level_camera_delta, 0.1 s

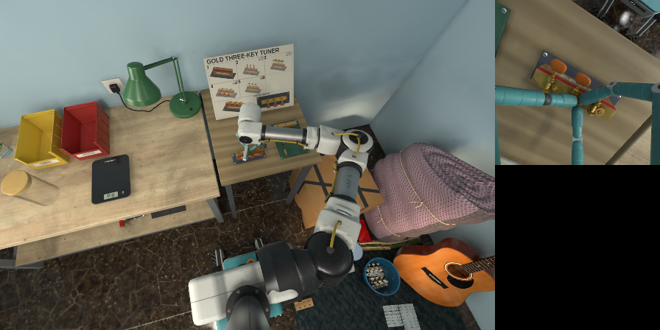R 5 1014 519, 0 100 0, -97 0 -24, 6, tips 0 -7 166, 9 5 167, -9 5 167. Base. Camera 1052, 0 91 41, 100 0 0

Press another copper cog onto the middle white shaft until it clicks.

R500501500500500500494t500509494i489494493m512493493 B500500500
